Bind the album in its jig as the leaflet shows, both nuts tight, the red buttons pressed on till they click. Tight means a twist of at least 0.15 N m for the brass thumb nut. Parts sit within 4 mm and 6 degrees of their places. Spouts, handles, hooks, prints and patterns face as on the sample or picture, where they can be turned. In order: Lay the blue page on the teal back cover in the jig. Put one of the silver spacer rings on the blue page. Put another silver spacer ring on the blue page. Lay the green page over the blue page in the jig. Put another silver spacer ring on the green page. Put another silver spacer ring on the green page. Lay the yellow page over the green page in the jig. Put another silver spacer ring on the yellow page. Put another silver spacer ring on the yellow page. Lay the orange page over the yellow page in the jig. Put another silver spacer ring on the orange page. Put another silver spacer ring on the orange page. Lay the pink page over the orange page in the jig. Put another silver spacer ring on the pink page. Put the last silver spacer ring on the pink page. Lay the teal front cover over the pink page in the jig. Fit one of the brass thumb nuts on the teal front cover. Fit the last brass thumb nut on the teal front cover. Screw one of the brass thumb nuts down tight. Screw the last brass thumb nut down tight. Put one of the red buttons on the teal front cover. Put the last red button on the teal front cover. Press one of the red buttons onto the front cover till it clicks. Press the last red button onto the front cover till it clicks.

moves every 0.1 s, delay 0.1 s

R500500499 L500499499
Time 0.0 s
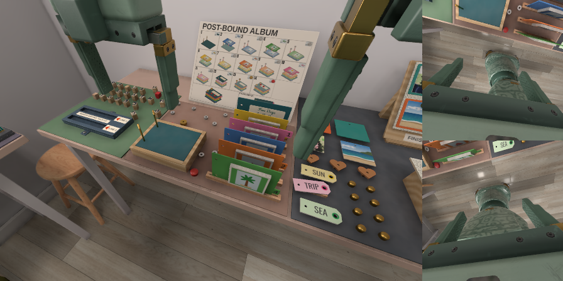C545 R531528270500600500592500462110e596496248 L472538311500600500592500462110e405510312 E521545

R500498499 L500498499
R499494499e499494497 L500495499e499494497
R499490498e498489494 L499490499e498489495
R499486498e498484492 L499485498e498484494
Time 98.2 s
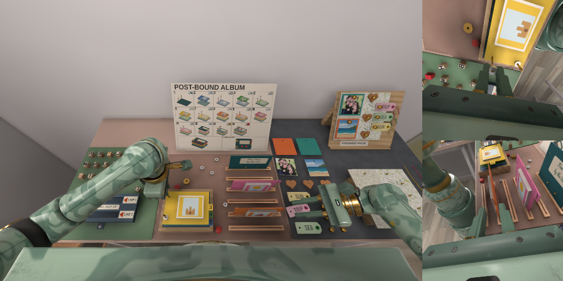C554 R564646287413550504503496600025e612594217 L463643303500600500499500400015e404605264 E500554

hold
R496502500 L500503499
R491505500 L499507500
R483510501 L498510500
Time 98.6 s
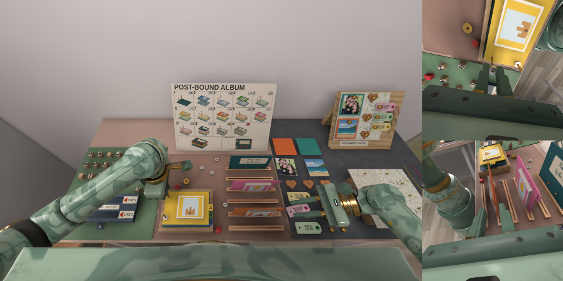C554 R562647287413550504502496600025e611595217 L463645303500600500499500400015e404606263 E500554

R475514501 L499512500
R472516500 L499511500
R473515500 L500507500
R481510500 L500504500
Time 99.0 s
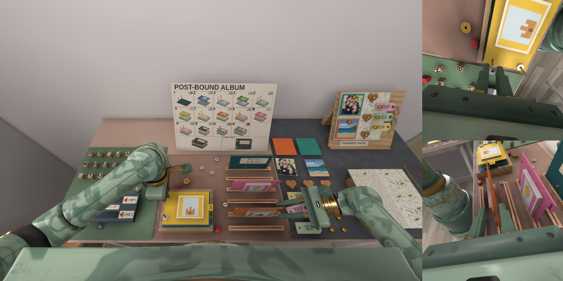C554 R552653288413550504502497600025e607600218 L462649304500600500499500400015e405607261 E500554

R490505500
R497502500
L500500499
R500500500
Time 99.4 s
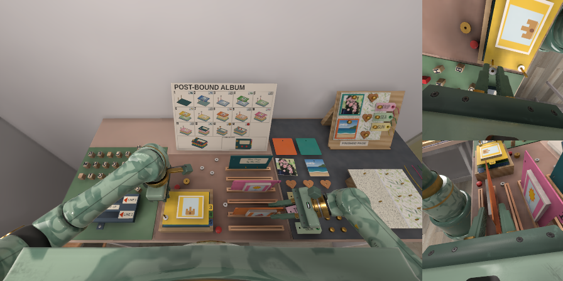C554 R548655288413550504502496600025e603602218 L462650304500600500499500400015e405607260 E500554

R500500500501500500475
hold
hold
R500499500500500500500
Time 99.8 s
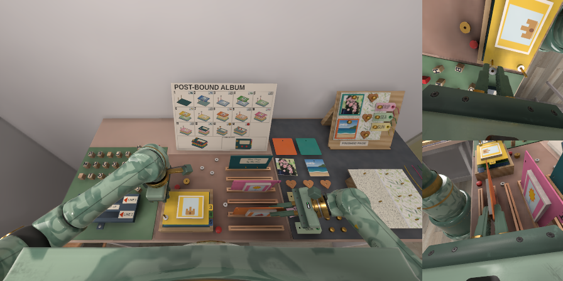C554 R548656288413550504502496600009e603602218 L462650303500600500499500400015e405607260 E500554

hold
hold
R500496500 L500517500
R501491500 L500532500
R503480500 L500526500
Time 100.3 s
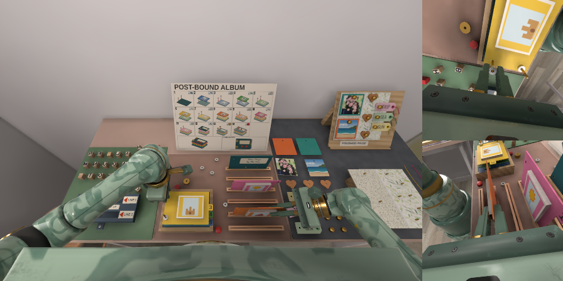C554 R548654288414550504502496600009e604602218 L462655303500600500499500400015e406608258 E500554

R506468501 L500512499501500500510
R510458500e520481495
R515452500e523476496 L500500500500500500500
R519454499e525474498 Le502501498
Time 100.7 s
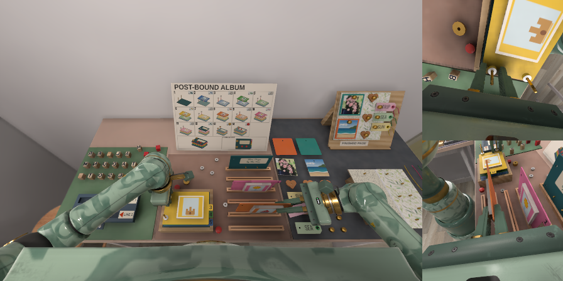C554 R552640288414550504503496600009e613593216 L462660303500600501499501400025e406609257 E500554

R521461499e523474499 L500500500
R518473500e515481499
R512485500
R506494500
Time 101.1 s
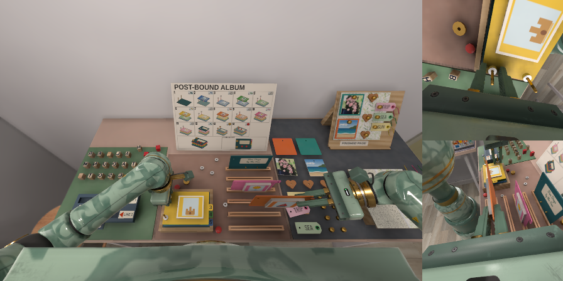C554 R559626288414550504502496600009e619586215 L462660304500600500499500400025e407609256 E500554

hold
hold
hold
R496500500497500500500 L500492500
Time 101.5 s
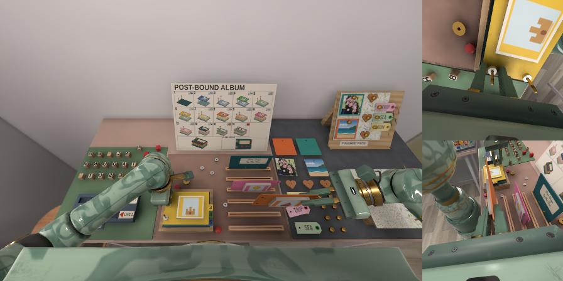C554 R561624288413550504502496600009e620585215 L462660303500600500499500400025e407609256 E500554

R492502501494501499500 L500482500
R487503504489502498500 L500468500501500498500
R482504505485503497500 L501457500502500497500
R479505505483503497500 L506455499503500494500
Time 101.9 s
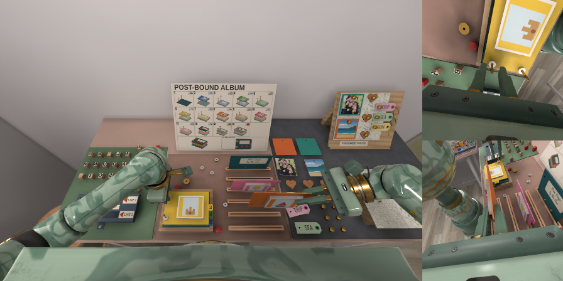C554 R557626289414552499504508600009e621585219 L462650303502600502499502400025e405608258 E500554

R477505505482503497500 L514460497504500491540e495496508
R477504505482503497500 L525470494505500490540e506503502
R478504505482503497500 L537480491506500490540e517509498
R478505505482503497500 L547489488506500490537e527514493
